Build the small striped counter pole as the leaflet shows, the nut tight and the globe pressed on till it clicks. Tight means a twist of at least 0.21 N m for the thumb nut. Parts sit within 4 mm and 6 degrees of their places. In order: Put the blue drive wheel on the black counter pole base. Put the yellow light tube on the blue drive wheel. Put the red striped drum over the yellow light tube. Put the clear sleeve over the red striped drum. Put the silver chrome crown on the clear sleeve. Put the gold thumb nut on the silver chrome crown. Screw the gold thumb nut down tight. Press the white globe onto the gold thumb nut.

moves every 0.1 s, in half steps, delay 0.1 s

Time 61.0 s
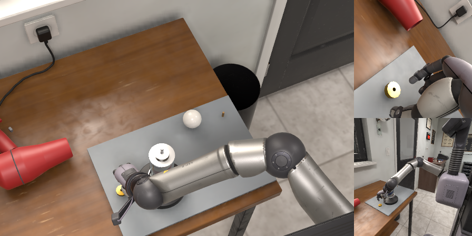C561 R476833381499600503448497585028t513511605i513567605m506536562r492533555e558758369

hold
hold
R493508502
R488520504500502500500
R485530505
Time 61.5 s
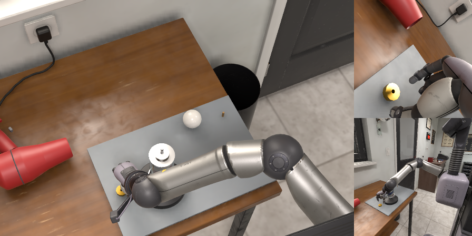C561 R475835383499600503448497586028t513511605i513567605m506536562r492533555e557759369

R488534504t500504500i500496500
R493532502t500505500i500495500
R497526501t500505500i500495500
Rt500505500i500495500
Rt500504500i500495500
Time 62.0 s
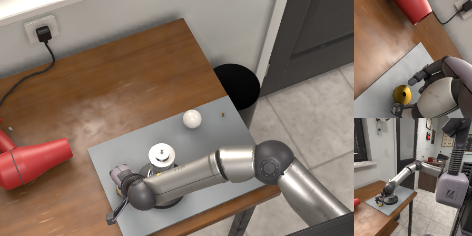C561 R473841384499600503449497586021t513516605i513562605m506536562r492533555e554764368

R501502498t500504500i500494500
Rt500505500i500494500
Rt500505500i500494500
Rt500506500i500499500
Rt500505499i500495499
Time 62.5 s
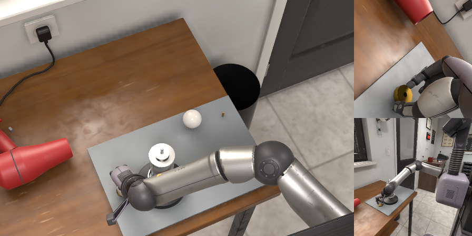C561 R473842383499600503449497586014t513519605i512556606m506536562r492533555e554765368

Rt500509497i501491497m500500498r500501499
R501492498500498500500t501513496i502487496m500500497r500500497
R502472494500496500500
R504442484500488500500t501513497m500500497r500500498e523466508
R508410471502478501500r500500498e537446509
R513386464500468500500m500500497r500500498e551434512
